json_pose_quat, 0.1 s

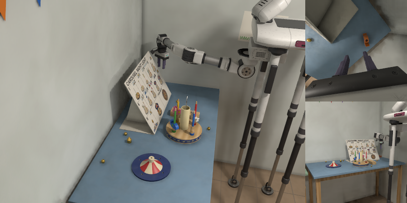R 833 -281 979, -1 1 -100, 83 -56 -1, 42. Base. Camera 436 1800 1912, 18 -84 -51, -97 -23 3
{"arm": {"position": [0.833, -0.281, 0.979], "rotation": [0.004, -0.883, -0.469, 0.002], "gripper": 0.042}, "base": [0.000, 0.000, 0.000]}

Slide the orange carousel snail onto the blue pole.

{"arm": {"position": [0.859, -0.291, 0.935], "rotation": [0.001, -0.881, -0.473, 0.000]}}
